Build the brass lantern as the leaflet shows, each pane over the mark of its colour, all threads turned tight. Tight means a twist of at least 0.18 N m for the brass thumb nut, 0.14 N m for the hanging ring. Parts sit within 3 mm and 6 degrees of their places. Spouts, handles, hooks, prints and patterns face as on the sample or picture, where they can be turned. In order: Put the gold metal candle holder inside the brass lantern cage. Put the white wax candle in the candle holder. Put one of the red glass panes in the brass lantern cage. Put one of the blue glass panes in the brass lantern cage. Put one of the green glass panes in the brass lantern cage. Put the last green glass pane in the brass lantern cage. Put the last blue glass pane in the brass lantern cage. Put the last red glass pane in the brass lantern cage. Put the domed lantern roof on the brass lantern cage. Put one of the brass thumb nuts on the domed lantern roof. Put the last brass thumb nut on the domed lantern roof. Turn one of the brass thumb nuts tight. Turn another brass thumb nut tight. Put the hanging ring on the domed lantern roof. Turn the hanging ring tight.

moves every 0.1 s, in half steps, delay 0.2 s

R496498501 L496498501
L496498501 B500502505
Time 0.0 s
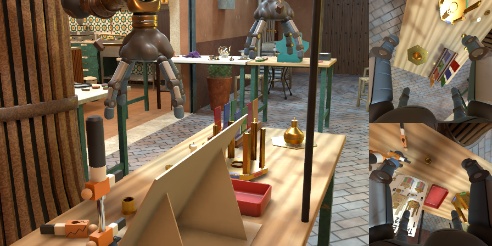C514 R476553492500600500573500569196t500390679i609500679m500609679r391500679e417488579 L574532611500600500427500431195t500610679i610500679m500390679r390500679e492468546

B501508518
B503517534
B504524549
B504530560
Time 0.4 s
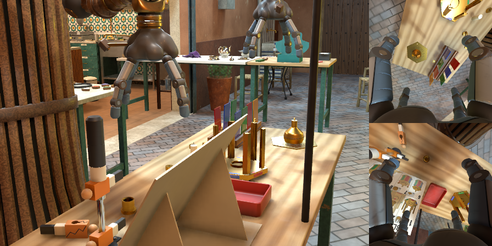C514 R486552502500600501567499574196t500390679i609500679m500609679r391500679e420488583 L575532627500600501432501426195t500610679i610500679m500390679r390500679e497468555

B504532566
B504532565
B503529560
B503524551
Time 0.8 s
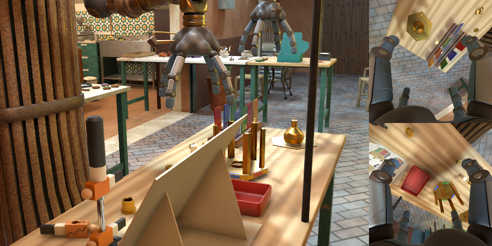C514 R514553537499600500552500586196t500390679i609500679m500609679r391500679e432487601 L578533677499600500448499414195t500610679i610500679m500390679r390500679e513468588

R491498491 B502517537
B501509521
hold
hold
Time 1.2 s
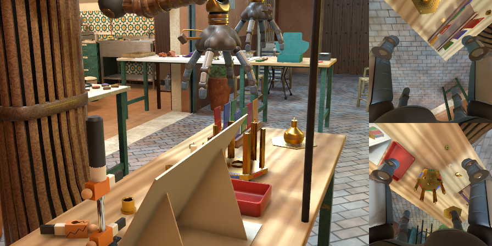C514 R524552554500600499543501590196t500390679i609500679m500609679r391500679e438488613 L573533699500600499457499410195t500610679i610500679m500390679r390500679e519468609

hold
hold
hold
hold
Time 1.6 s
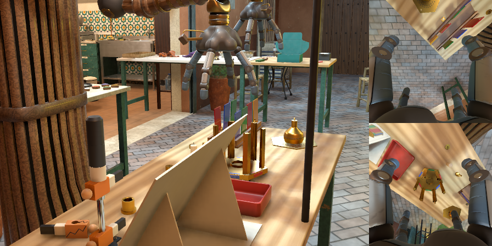C514 R523553552500600500544500590196t500390679i609500679m500609679r391500679e438488613 L573532697500600500456500410195t500610679i610500679m500390679r390500679e519468609

hold
hold
hold
hold
